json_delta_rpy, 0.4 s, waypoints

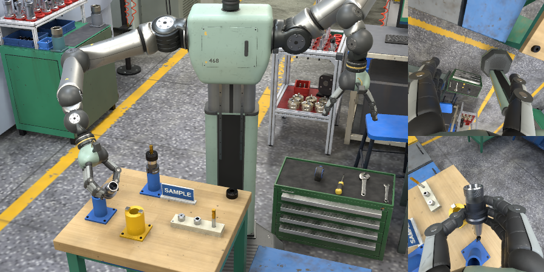R 667 -338 180, 53 48 -70, 68 -73 0, 28, tips 0 -24 143, 23 20 146, 0 22 145, -23 19 147. L 413 395 335, 0 0 -100, 0 -100 0, 126, tips 0 76 145, 23 -74 147, 0 -74 147, -23 -74 147. Base. Camera 1929 85 1087, -87 -9 -49, -9 100 -2

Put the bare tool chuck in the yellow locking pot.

{"right": {"position": {"x": -16.5, "y": 37.1, "z": 5.4}, "rotation": {"roll": 16.9, "pitch": -17.2, "yaw": -11.2}, "grip": 0.10, "thumb": {"thumb_x": 0.0, "thumb_y": 27.1, "thumb_z": -11.0}, "index": {"index_x": 0.0, "index_y": -21.7, "index_z": -8.3}, "middle": {"middle_x": 0.0, "middle_y": -11.8, "middle_z": -3.3}, "ring": {"ring_x": 0.0, "ring_y": -22.6, "ring_z": -9.5}}, "left": {"position": {"x": -0.5, "y": 0.2, "z": 0.1}}, "base": {"forward": -0.1, "left": -0.2, "turn_left": 0.0}}
